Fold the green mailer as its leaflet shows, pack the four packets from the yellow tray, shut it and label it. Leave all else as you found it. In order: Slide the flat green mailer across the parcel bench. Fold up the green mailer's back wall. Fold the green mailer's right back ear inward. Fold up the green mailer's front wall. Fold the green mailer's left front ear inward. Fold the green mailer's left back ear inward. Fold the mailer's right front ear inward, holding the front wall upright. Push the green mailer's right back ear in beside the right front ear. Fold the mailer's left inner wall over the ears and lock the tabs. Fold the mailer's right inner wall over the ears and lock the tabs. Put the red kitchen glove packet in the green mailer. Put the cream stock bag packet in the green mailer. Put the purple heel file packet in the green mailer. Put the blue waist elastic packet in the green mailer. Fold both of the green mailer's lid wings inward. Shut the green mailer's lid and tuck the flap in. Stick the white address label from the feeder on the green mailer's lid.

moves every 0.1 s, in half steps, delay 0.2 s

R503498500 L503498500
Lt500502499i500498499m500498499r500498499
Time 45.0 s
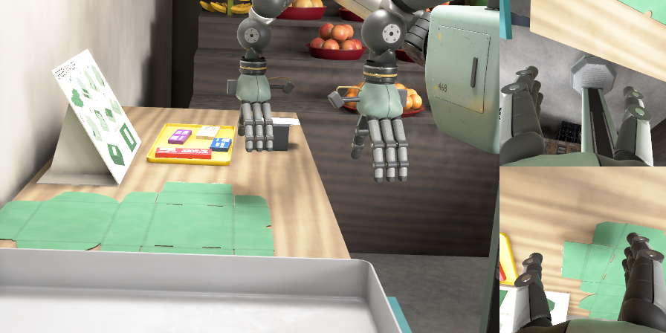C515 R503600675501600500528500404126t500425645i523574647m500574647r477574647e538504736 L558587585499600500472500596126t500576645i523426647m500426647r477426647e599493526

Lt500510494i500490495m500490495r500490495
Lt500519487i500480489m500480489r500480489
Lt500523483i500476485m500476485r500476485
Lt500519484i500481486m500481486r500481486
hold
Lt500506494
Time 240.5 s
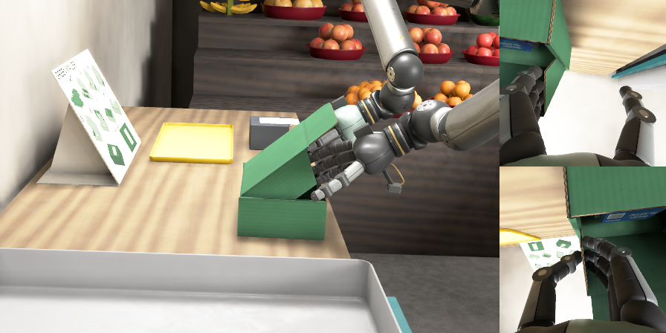C515 R533601663415553501497497400000t500493642i523508647m500509648r477510648e567504695 L533598589415553504497503400120t500570645i523432647m500432647r477431646e604532509

L502500516
L503498520
L504498518
hold
hold
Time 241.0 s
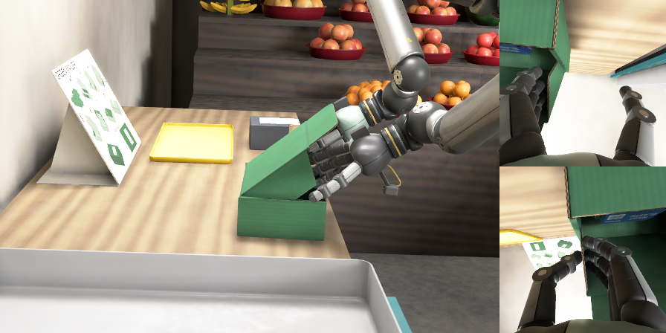C515 R534601663415553503496498400000t500493642i523508647m500509648r477510648e568503692 L533599592415553502499502400120t500570645i523432647m500432647r477432647e600533512

hold
L517490502500500503500
L528482503499502506500
L531482501497502505500
L524484499498502504500e471512528
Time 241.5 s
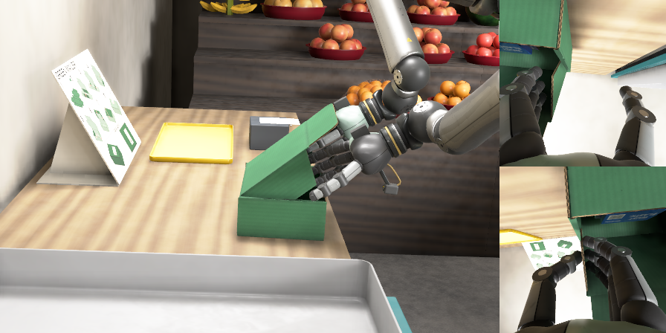C515 R534601663415553503496498400000t500493642i523508647m500509648r477510647e568503692 L536597592414552503498502400120t500570645i523432647m500432647r477432647e596532515

L519488498498500504500
L521492507500502503500e506550511
L521494511e545582490
L515490493500500503500e579584474
L507490474501500504500e586526451
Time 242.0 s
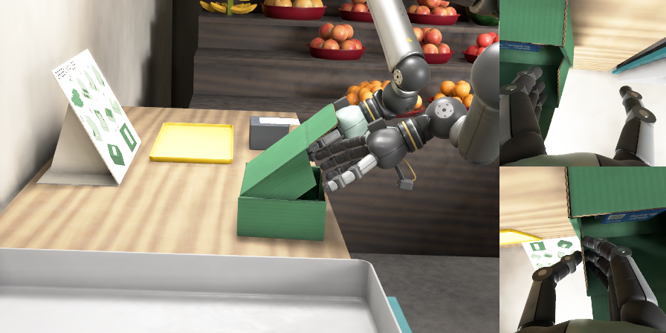C515 R534601663415553502496498400000t500493642i523508647m500509648r477510647e568503692 L541595593414550505495501400120t500570645i523432647m500432647r477432647e597543518

L501494466504502505500e576458435
L500502467507506502500e569432439
L501506469509506498500
R502500503r500495499 L503506468509506498500
L501506449513508500500
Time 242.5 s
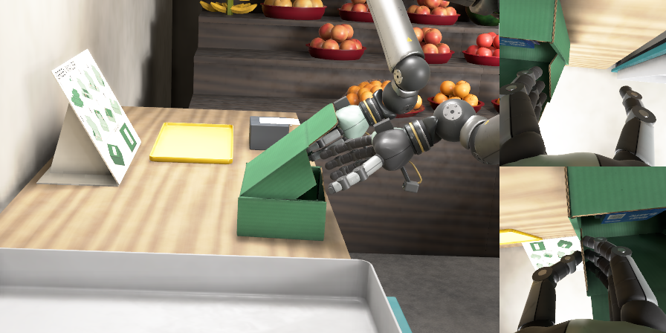C515 R534601663415553503496498400000t500493642i523508647m500509648r477510647e568503692 L541594585413548507494504400120t500570645i523432647m500432647r477432647e616537504

L496510430517512499500
L490502429515516490500
L483492440509518483500
L477484457502520476500
L473480478496522472500
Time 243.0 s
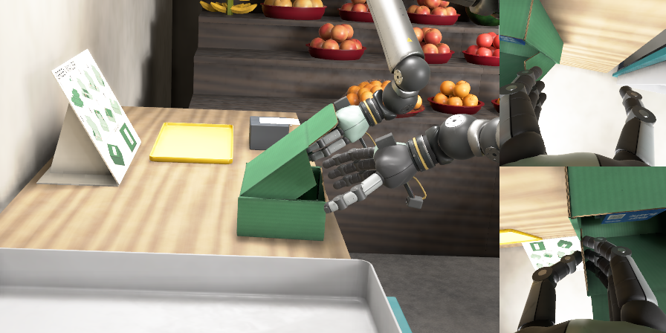C515 R534601663415553503496498400000t500493642i523508647m500509648r477510648e568503692 L539595570416550522484516403120t500570645i523432647m500432647r477432647e639523495

L470474488495524471500
L471476492492524471500
L471476495493524472500
L470478498495524474500
L469480499496524472500
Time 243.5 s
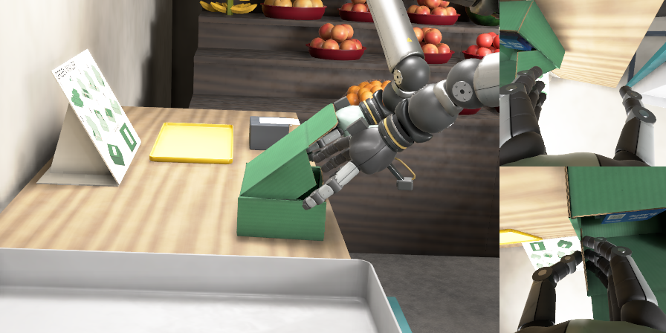C515 R534601663415553502496498400000t500493642i523508647m500509648r477510648e568503692 L530589564439570536467519408120t500570645i523432647m500432647r477432647e634519496

L469480499497526474500
L464480503500528477500
L462484507500530480500e413478532
L456484512502530483500e408478539
L451484515503532488500
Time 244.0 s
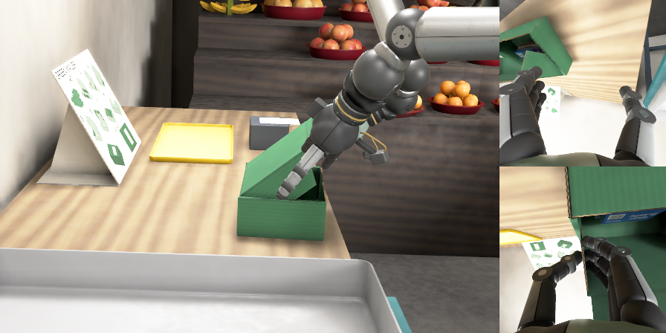C515 R534601663415553502496498400000t500493642i523508647m500509648r477510648e568503692 L522585564463581547452526416120t500570645i523432647m500432647r477432647e615516502

L447490523505534491500
L441490528508534497500
L437490534510532503500
L437490539511532507500
L440490540510532510500
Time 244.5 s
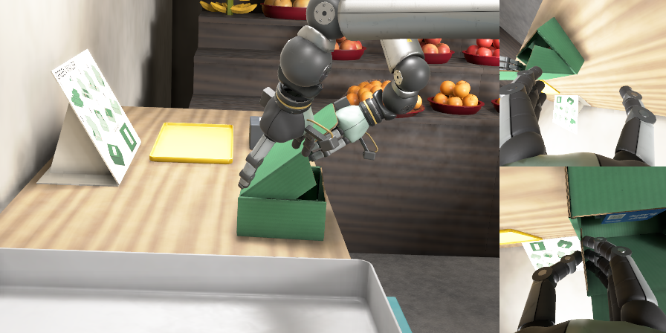C515 R534601663415553502496498400000t500493642i523508647m500509648r477510648e568503692 L508582570487580558431535437120t500570645i523432647m500432647r477432647e590512519

L441490541510530510500
L459488529508520507500
L484490515504508505500
L501496502
hold
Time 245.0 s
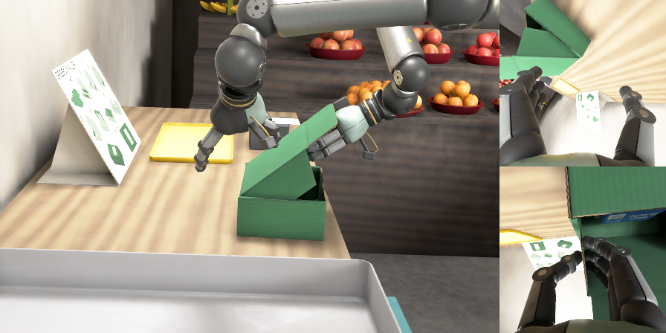C515 R533601663415553502496498400000t500493642i523508647m500509648r477510648e568503692 L494580579498574567415535459120t500570645i523432647m500432647r477432647e574510540

hold
hold
hold
L504498505
hold
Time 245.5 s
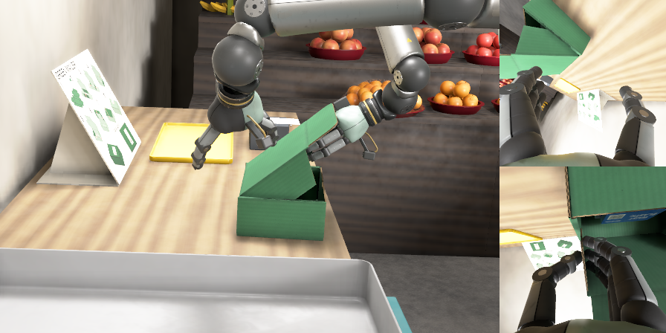C515 R534601663415553502496498400000t500493642i523508647m500509648r477510648e568503692 L494580579497574567416534459120t500570645i523432647m500432647r477432647e574510540

hold
L505500542500502500500
L506502582
L508502601
L509500602
